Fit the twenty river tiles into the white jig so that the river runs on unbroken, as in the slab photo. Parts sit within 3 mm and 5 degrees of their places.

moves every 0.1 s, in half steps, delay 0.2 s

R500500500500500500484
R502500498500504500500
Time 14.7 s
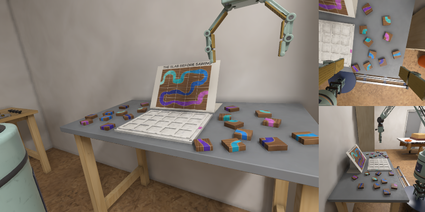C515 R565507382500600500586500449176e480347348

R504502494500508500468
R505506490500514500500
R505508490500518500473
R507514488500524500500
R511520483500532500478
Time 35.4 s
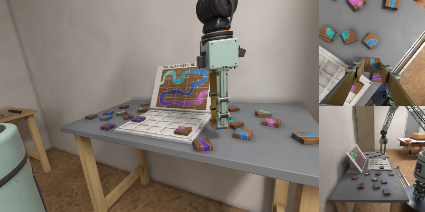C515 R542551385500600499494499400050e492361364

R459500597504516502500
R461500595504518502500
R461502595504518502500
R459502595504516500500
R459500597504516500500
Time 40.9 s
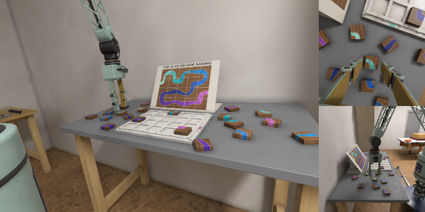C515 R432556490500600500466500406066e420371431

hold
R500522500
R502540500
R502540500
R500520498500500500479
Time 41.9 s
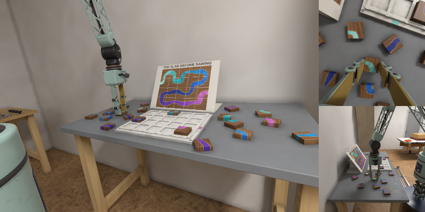C515 R433564490500600500466500406051e421375435

hold
R500502500500500500490
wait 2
R500482500502498500500
R502462498500494500500
R508448495500482500500
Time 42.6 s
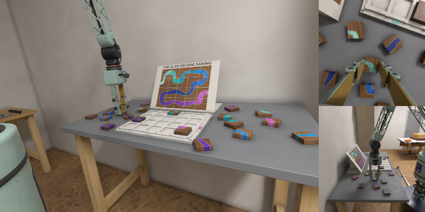C515 R433563490500600500467500406050e421375434

R516454495500464500500
R527464490498446500500
R535474487498432500500
R541488487498428500500
R545494483500428500500
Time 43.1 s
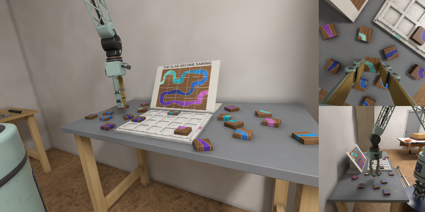C515 R438552488500600500507500400050e423367426

R545500483500430498500
R546500481500430498500
R545500483498430498500
R545500483498430498500
R545500483500428498500
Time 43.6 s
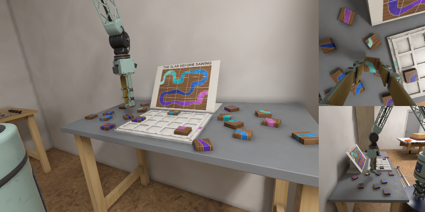C515 R451551483499600500568501427050e431366423

R545500483500428498500
R545500483500430498500
R545500483500430498500
R545500483500430498500
R545500483498430498500
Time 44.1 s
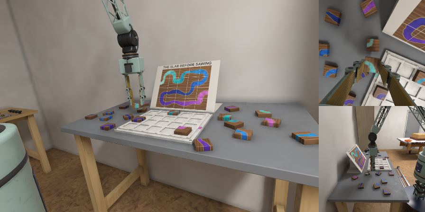C515 R463551479499600500599501487050e439366420

R545500483498428498500
R546500481500428498500
R543500483500430498500
R539502485500428498500
R535508487498430498500
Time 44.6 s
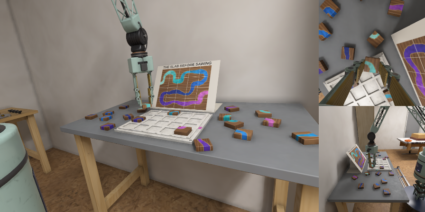C515 R476551474500600501585500552050e447367417

R527516490500442498500
R519520493500458498500
R510518495500478498500
R504512498500492500500
hold
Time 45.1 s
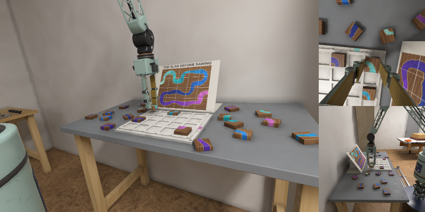C515 R482555472500600500552500585050e452370418

hold
hold
R500512502
R500522502500498500500
R500524502
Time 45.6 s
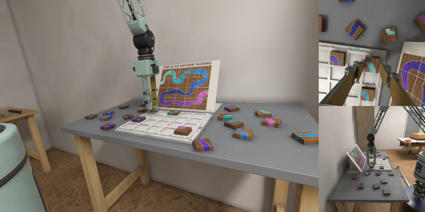C515 R482556472500600500551500586050e453371419

R498518500
R498512500
R500508500500500500515
hold
hold
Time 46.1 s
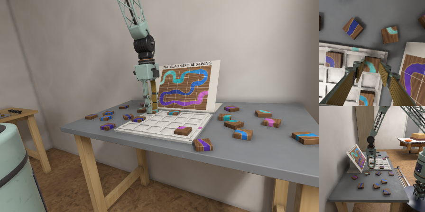C515 R482561472500600500550500586050e454374421

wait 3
R500500500
hold
hold
R498480500
R496462504
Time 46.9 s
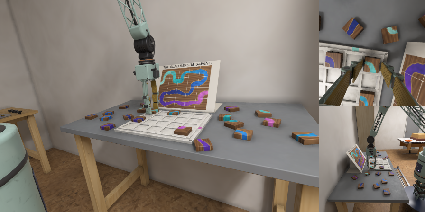C515 R482561472500600500550500586066e454374421

R487452513
R476458528
R460474545500498500500
R448490556500496500500
R439502568498496500500
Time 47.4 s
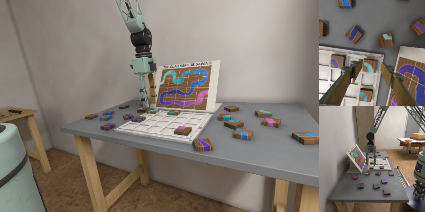C515 R477551478500600501550499587066e447368419

R432500573500496500500
R430502577
R430500577502496502500
R430500577502496502500
R430502577502496502500
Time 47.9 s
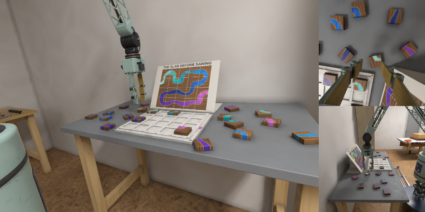C515 R459551497501600499547501588066e434373429

R430500577
R430502577504496500500
R430508575
R432514573504496502500
R443520564
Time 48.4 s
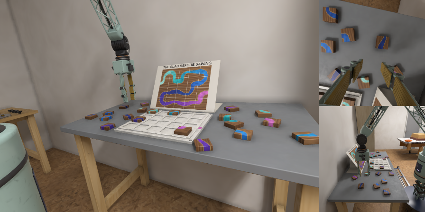C515 R439551518501600499544501590066e421381440

R454520551504498502500
R469518534
R482514521504498502500
R493508508
hold
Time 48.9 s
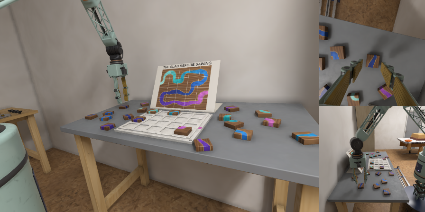C515 R428556530500600499542501591066e415390447

R500500498502500500500
hold
hold
R502522500
R502540500
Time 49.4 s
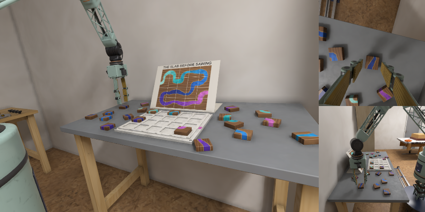C515 R427556530500600500542500591066e415389447

R500540502
R500520500500500500479
R500508500
R500506500
hold
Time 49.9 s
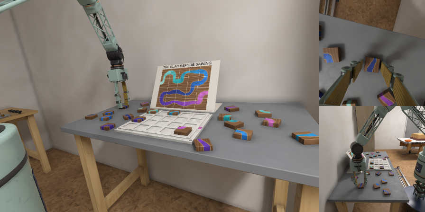C515 R428564530500600499542501591057e415394450

hold
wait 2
R500500500502500500490
hold
R500500500500500500500
hold
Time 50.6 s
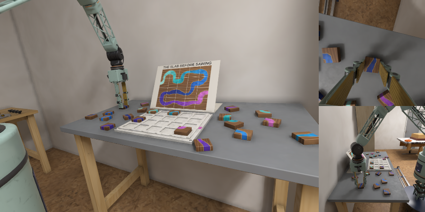C515 R428564530500600500542500591050e415394450

hold
R502482498
R504462494500504500500
R509448483500520500500
R520452469500536500500
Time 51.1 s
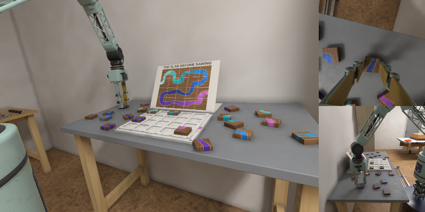C515 R428562530500600500542500591050e415391448

R532460448498554502500
R541472433498568502500
R550486418498574502500
R557496412498574500500
R559500410496574500500
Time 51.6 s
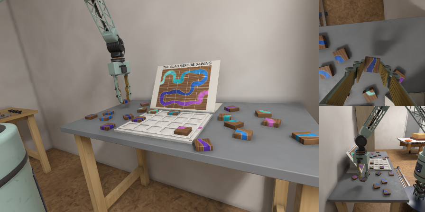C515 R436551517500600502579499561050e421378437

R557500408494574500500
R557498408496574500500
R557500408496574500500
R557500410496574500500
R557500410496574500500
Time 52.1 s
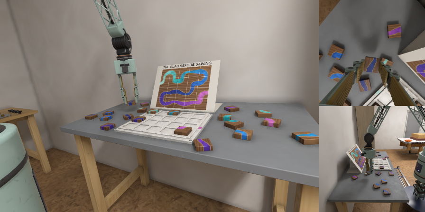C515 R452551492500600502600500493050e432369425

R557500408496574500500
R557500408496574500500
R557500410496574500500
R557498410496574500500
R557500408496574500500
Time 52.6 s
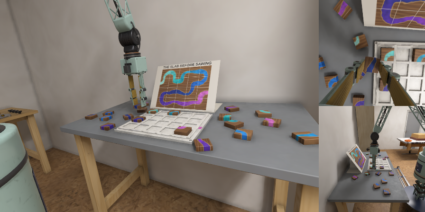C515 R468551468500600502571502429050e445362413

R557502408496574500500
R559500408496574500500
R557500410496574500500
R552504418496574498500
R546508427494572498500
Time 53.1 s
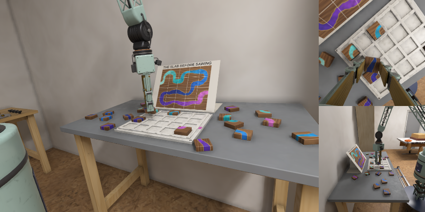C515 R484551443499600502507502400050e458358400

R536514445496560498500
R527520460496546500500
R516520477496528500500
R509514491498512498500
R502506498
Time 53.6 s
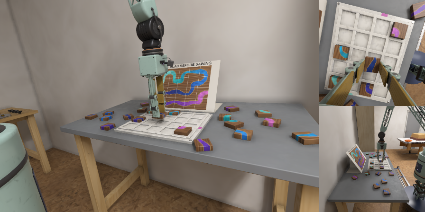C515 R494554427499600501452500412050e467360395

R500502500
R500500500498500500500
hold
hold
R500512500
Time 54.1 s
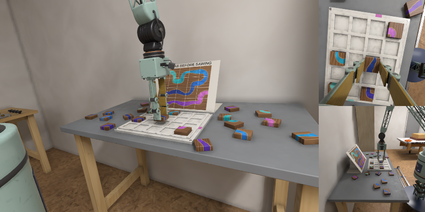C515 R494556426500600500449500414050e467360395

R500522500
R500524502
R498518500
R500512500
R500506500502500500515
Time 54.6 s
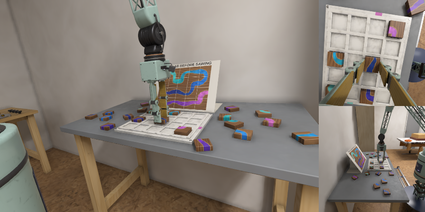C515 R494560426500600499449500414050e469364398

R500502500
hold
hold
hold
hold
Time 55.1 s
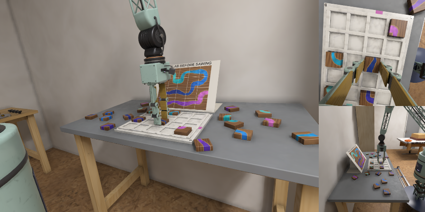C515 R494561426500600500449500414066e470364398

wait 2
R502480500
R504462498
R518452495500502500500
R537460491
R557474486498504500500
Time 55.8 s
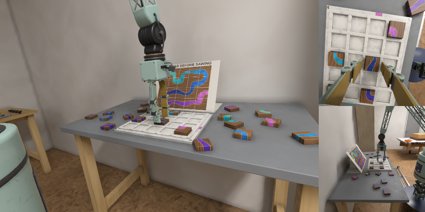C515 R495555426500600501449501414066e467360394

R574490482498506500500
R588502481500508500500
R596502475500506500500
R600500475500506498500
R600500477498506498500
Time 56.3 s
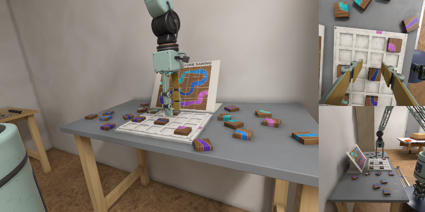C515 R514551421499600500445500417066e477361386

R598500475498506496500
R600502475500506496500
R600500475500506496500
R600502475498506496500
R598502477498506496500
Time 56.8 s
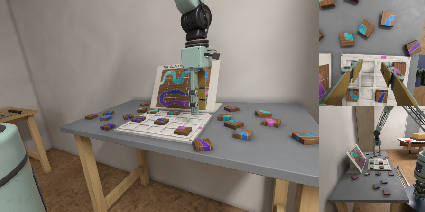C515 R541551415498600501441499420066e492367378

R600500475500506496500
R600500475500506496500
R598500475500506496500
R600502477498506496500
R600504477498506496500
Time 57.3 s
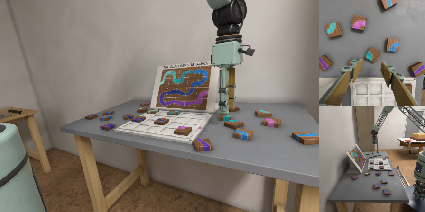C515 R568551409498600500436499423066e505376372

R600510477500506494500
R596514475500506494500
R582518480500506496500
R565522487500506496500
R543520491
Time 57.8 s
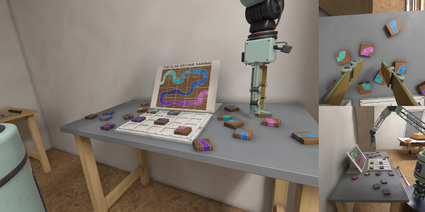C515 R595553403498600500432499427066e518390367

R525514494500502494500
R510508497
hold
hold
hold
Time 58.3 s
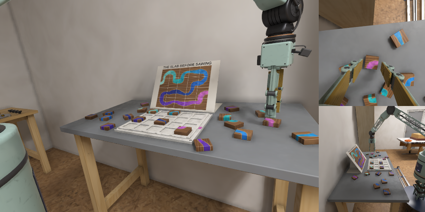C515 R604556401499600501430500429066e522394366

R500522502
R500542502
R500540502
R500520500500500500479
R500508500
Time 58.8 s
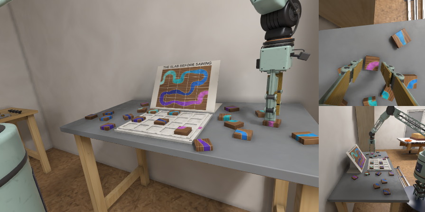C515 R604562401500600500430500429066e524398368

hold
hold
R500500500
hold
hold
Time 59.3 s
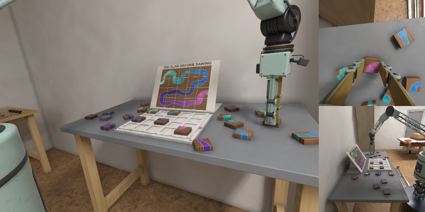C515 R604564401500600500430500429051e524399368

R500500500500500500490
hold
hold
R498480500
R494460500500496500500
R482448501500486500500
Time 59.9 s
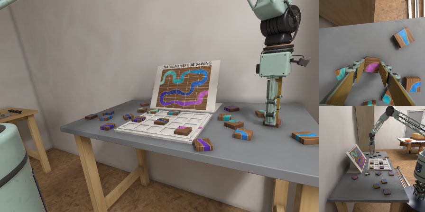C515 R604564401500600500430500429050e524398368

R465454505500474500500
R443462508498458500500
R427472509498448502500
R415486510498444502500
R407496509498442504500
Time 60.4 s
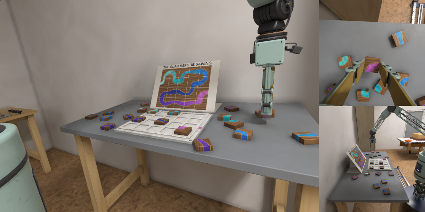C515 R594552402502600501451501413050e514384367

R401500511498442504500
R401500511498444504500
R401498511500444504500
R403498511500444506500
R403500511498444506500
